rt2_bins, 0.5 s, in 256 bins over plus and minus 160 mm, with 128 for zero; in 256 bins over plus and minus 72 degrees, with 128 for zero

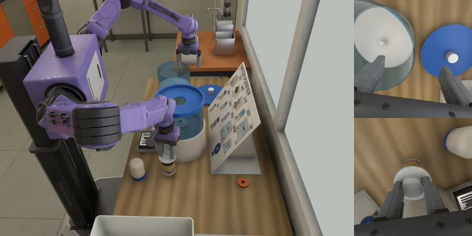R 370 -189 115, 0 0 -100, -92 39 0, 35. L 510 375 165, 0 0 -100, 92 -38 0, 94. Base. Camera 394 -883 850, 2 77 -63, 100 -7 -5

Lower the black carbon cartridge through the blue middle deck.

0 128 130 213 128 128 133 187 128 128 128 128 128 128 0 128 128 128
